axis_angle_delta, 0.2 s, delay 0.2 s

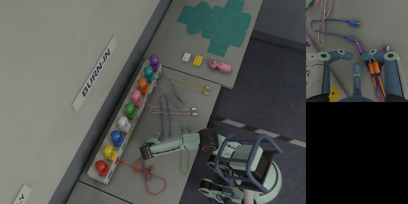R 541 79 30, 4 -59 -80, -5 80 -59, 24, tips 0 -20 133, 17 10 132, -17 10 132. Base. Camera 211 709 1868, 22 -42 -88, -92 -40 -4

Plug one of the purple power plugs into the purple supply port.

position: -0.2 -0.4 -0.8; rotation: 0.00 0.01 1.00 1.9; gripper: 2.5; thumb: 0.0 0.0 0.1; index: 0.1 0.1 0.0; middle: -0.1 0.1 0.0
